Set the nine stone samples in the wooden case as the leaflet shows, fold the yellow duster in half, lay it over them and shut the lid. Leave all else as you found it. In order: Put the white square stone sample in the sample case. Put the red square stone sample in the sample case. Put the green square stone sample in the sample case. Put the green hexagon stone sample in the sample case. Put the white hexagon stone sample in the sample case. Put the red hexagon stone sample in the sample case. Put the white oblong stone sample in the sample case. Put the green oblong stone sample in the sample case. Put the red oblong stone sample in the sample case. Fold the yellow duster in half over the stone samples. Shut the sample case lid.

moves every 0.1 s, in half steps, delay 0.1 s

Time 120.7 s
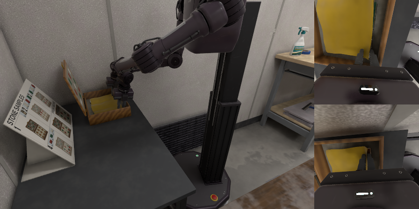C530 R424640523475597508589519540012e526577518 L443640478476597509590519540022e490544408

hold
R503494499 L503496499
R503482499 L503482499e492488503
R503466499 L501464498
R502440496 L505440496
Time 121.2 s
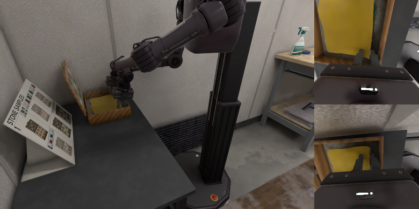C530 R424637523475597508589519541022e526577518 L443637478476597509590519540022e490543408

R497420492503496504500 L511424488500498500500
R486414484506486510500 L529432461499494497500
R475422474509478513540 L551452431500488496500
R471436469512472517540 L563472415499484493500
R472450468512470520540 L567488408500480491500e524500422
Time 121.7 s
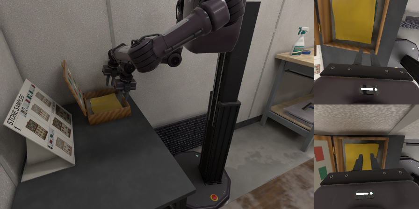C530 R419617519467594509582524552022e526577524 L451621468477597507587517546022e489538396

R474458471512472520540 L569494409501476489500e526494423
R473460473512472520540 L570494410499474488500e521478428
R473460473511470522540 L569494412499476488500e517458430
R473462473511470522538e502500505 L568494411499476488500e527464429
R474462471512470520500 L570494410499476488500e536470429
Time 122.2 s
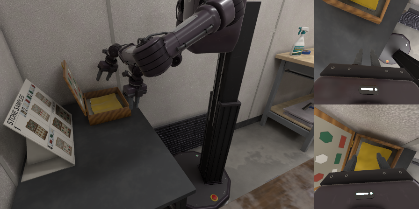C530 R411606511447585508559530575062e526577527 L469619443485599503576510564022e495534374

R474460471512470520500 L570496410499476488500e541464429
R474458471511472522500 L568494411499474488500
R474460471511472522500 L569494414499474488500
R474462471512470520500 L569492414501478489500
R476460472511470519500 L568492415500480491500
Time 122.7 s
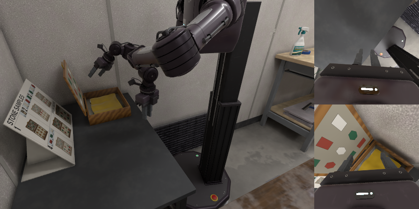C530 R404595503431572500529528591085e526577529 L487618419495600501560503580022e509526354

R477460470511472519500 L563494420499484493500
R477460470511472522500 L554494429498488495500
R474460471511470522500 L540496448
R476460472512470520500 L527496469
R476462472511470519500 L514498487
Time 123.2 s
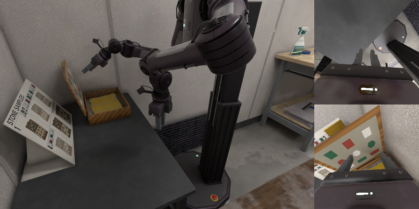C530 R397585494420559487498520598085e524577528 L501616400500600500550500586022e531519340

R476462472511472519500
R477460470512472520500
R476456468512470520500 L502498501
R472450463511472519500
R470448462508478515500
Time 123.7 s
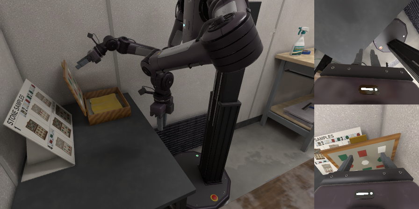C530 R389574485417546470469505595085e518575528 L502616399500600500551500586022e534518339

R475456469504486509500
R484468478502494505500
R494484490
hold
hold
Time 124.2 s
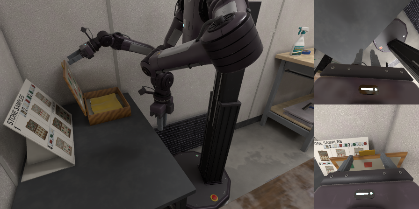C530 R384565478417542464460499592085e510571527 L502616399500600500551500586022e534518339

R503498504
hold
L501500503
R503498504
hold
hold
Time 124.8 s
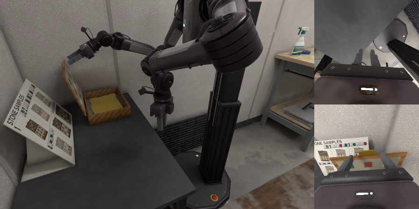C530 R384565479417542464460500592085e510571527 L502616399500600500551500586022e534518339

R503498504
hold
R496500500
R485506495
R473512491
R466518487
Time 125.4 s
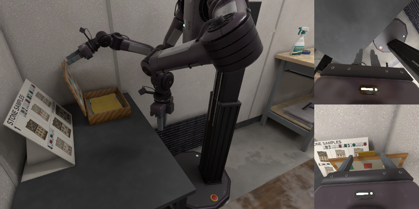C530 R381566478417542464460500592085e509570526 L502616399500600500551500586022e534518339

R468514488498500499500
R478510491
R490504497
R498500499
hold
